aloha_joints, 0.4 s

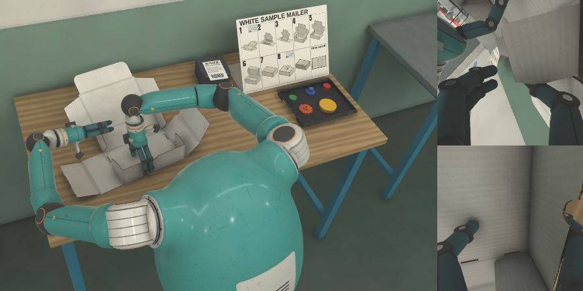R joints 89 25 -71 80 -94 90 71, 445 24 829, -19 1 -98, -98 0 19, 93, tips 0 -55 146, 12 56 146, -12 56 146. L joints 56 35 -21 62 -60 73 51, 584 84 903, 6 -98 -21, 71 18 -68, 35, tips 0 26 146, 12 -26 146, -12 -26 146. Torso joints 451. Base. Camera -516 472 2123, 52 -42 -75, -54 -83 10
[0.975, 0.610, -0.363, 1.074, -1.056, 1.273, 0.882, 0.28, 0.000, 0.026, 0.146, 0.012, -0.026, 0.146, -0.012, -0.026, 0.146, 1.558, 0.438, -1.231, 1.389, -1.635, 1.579, 1.247, 0.74, 0.000, -0.055, 0.146, 0.012, 0.056, 0.146, -0.012, 0.056, 0.146, 0.451, 0.000, 0.000, 0.000]

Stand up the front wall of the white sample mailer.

[0.894, 0.642, -0.337, 1.215, -1.038, 1.322, 0.744, 0.26, 0.000, 0.024, 0.143, 0.012, -0.026, 0.146, -0.012, -0.025, 0.146, 1.551, 0.426, -1.234, 1.354, -1.620, 1.586, 1.227, 0.74, 0.000, -0.055, 0.146, 0.012, 0.055, 0.147, -0.012, 0.055, 0.147, 0.450, 0.000, 0.000, 0.000]
